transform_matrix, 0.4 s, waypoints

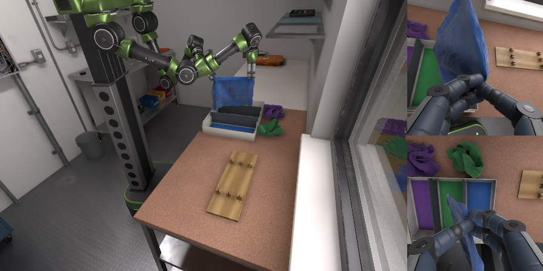R 728 -38 364, 4 2 -100, -10 -99 -2, 0, tips 0 -10 142, 12 -1 144, -12 -2 144. L 512 -4 352, 57 -29 -77, -28 -95 14, 0, tips 0 10 142, 12 2 145, -12 7 141. Base. Camera 666 -1181 768, -16 81 -57, 99 15 -6
right matrix: 0.994 -0.098 0.039 0.728 -0.099 -0.995 0.019 -0.038 0.037 -0.022 -0.999 0.364; gripper: 0.000; thumb: 0.000 -0.010 0.142; index: 0.012 -0.001 0.144; middle: -0.012 -0.002 0.144
left matrix: 0.769 -0.283 0.574 0.512 -0.135 -0.949 -0.286 -0.004 0.625 0.142 -0.767 0.352; gripper: 0.000; thumb: 0.000 0.010 0.142; index: 0.012 0.002 0.145; middle: -0.012 0.007 0.141
base: 0.000 0.000 0.000

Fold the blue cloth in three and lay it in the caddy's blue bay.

right matrix: 0.993 -0.102 0.051 0.726 -0.103 -0.995 0.017 -0.027 0.049 -0.022 -0.999 0.366; thumb: 0.000 0.015 0.127; index: 0.012 -0.021 0.132; middle: -0.012 -0.021 0.132
left matrix: 0.775 -0.280 0.567 0.511 -0.133 -0.949 -0.287 0.007 0.618 0.147 -0.772 0.352; thumb: 0.000 -0.014 0.128; index: 0.012 0.024 0.131; middle: -0.012 0.021 0.133
base: 0.000 0.000 0.001
